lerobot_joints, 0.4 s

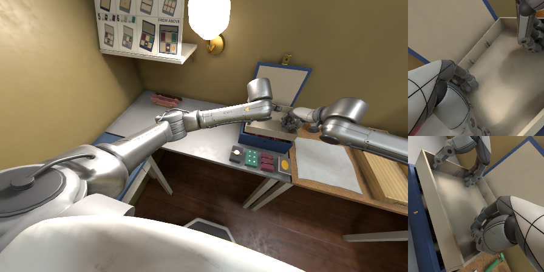R joints 57 70 -70 117 50 -45 34, 656 -249 121, 12 -8 -99, 79 61 5, 0, tips 21 62 125, 25 79 135, 7 62 135, -12 63 133. L joints 60 13 -55 90 27 -90 57, 684 -78 117, -3 6 -100, -97 23 5, 80, tips 11 -3 134, 25 -100 135, 6 -100 135, -12 -99 132. Torso joints 691. Base. Camera 129 18 603, 60 18 -78, 28 -96 0
{"right_j1.pos": 57.5, "right_j2.pos": 69.9, "right_j3.pos": -70.3, "right_j4.pos": 116.9, "right_j5.pos": 49.7, "right_j6.pos": -45.1, "right_j7.pos": 33.9, "right_grip.pos": 0, "right_thumb_x.pos": 21.3, "right_thumb_y.pos": 62.5, "right_thumb_z.pos": 125.2, "right_index_x.pos": 24.6, "right_index_y.pos": 78.8, "right_index_z.pos": 135.2, "right_middle_x.pos": 6.9, "right_middle_y.pos": 61.6, "right_middle_z.pos": 135.3, "right_ring_x.pos": -12.0, "right_ring_y.pos": 62.9, "right_ring_z.pos": 132.9, "left_j1.pos": 60.1, "left_j2.pos": 13.0, "left_j3.pos": -55.1, "left_j4.pos": 89.7, "left_j5.pos": 27.4, "left_j6.pos": -89.7, "left_j7.pos": 57.4, "left_grip.pos": 77, "left_thumb_x.pos": 10.9, "left_thumb_y.pos": -3.5, "left_thumb_z.pos": 133.6, "left_index_x.pos": 25.2, "left_index_y.pos": -99.6, "left_index_z.pos": 135.3, "left_middle_x.pos": 6.2, "left_middle_y.pos": -99.5, "left_middle_z.pos": 135.0, "left_ring_x.pos": -12.2, "left_ring_y.pos": -99.0, "left_ring_z.pos": 132.3, "t1.pos": 690.7, "forward.pos": 0.0, "left.pos": 0.0, "turn_left.pos": 0.0}

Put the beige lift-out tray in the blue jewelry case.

{"right_j1.pos": 57.0, "right_j2.pos": 68.5, "right_j3.pos": -70.4, "right_j4.pos": 115.5, "right_j5.pos": 48.0, "right_j6.pos": -45.9, "right_j7.pos": 34.7, "right_grip.pos": 0, "right_thumb_x.pos": 21.0, "right_thumb_y.pos": 62.6, "right_thumb_z.pos": 125.1, "right_index_x.pos": 24.6, "right_index_y.pos": 78.8, "right_index_z.pos": 135.2, "right_middle_x.pos": 6.9, "right_middle_y.pos": 61.7, "right_middle_z.pos": 135.4, "right_ring_x.pos": -11.6, "right_ring_y.pos": 53.3, "right_ring_z.pos": 128.7, "left_j1.pos": 59.1, "left_j2.pos": 13.9, "left_j3.pos": -55.1, "left_j4.pos": 89.3, "left_j5.pos": 27.0, "left_j6.pos": -88.2, "left_j7.pos": 56.7, "left_grip.pos": 82, "left_thumb_x.pos": 10.1, "left_thumb_y.pos": 2.0, "left_thumb_z.pos": 132.9, "left_index_x.pos": 25.3, "left_index_y.pos": -99.6, "left_index_z.pos": 135.3, "left_middle_x.pos": 6.2, "left_middle_y.pos": -99.4, "left_middle_z.pos": 135.0, "left_ring_x.pos": -14.6, "left_ring_y.pos": -96.5, "left_ring_z.pos": 132.5, "t1.pos": 690.8, "forward.pos": 0.0, "left.pos": 0.0, "turn_left.pos": 0.0}
